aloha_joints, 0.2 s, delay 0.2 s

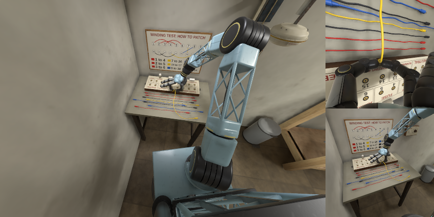R joints 25 45 23 97 10 48 -91, 740 7 52, -6 41 -91, 24 89 39, 3, tips 0 -14 159, 30 125 156, 0 13 161, -30 127 155. Torso joints 445. Base. Camera 13 194 787, 58 -7 -81, -12 -99 0
[0.437, 0.783, 0.401, 1.686, 0.179, 0.839, -1.593, 0.02, 0.000, -0.014, 0.159, 0.030, 0.125, 0.156, 0.000, 0.013, 0.161, -0.030, 0.127, 0.155, 0.445, 0.000, 0.000, 0.000]

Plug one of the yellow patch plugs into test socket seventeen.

[0.466, 0.716, 0.425, 1.812, 0.206, 0.608, -1.620, 0.00, 0.000, 0.000, 0.150, 0.030, 0.125, 0.157, 0.000, -0.010, 0.145, -0.030, 0.127, 0.155, 0.445, 0.000, 0.000, 0.000]
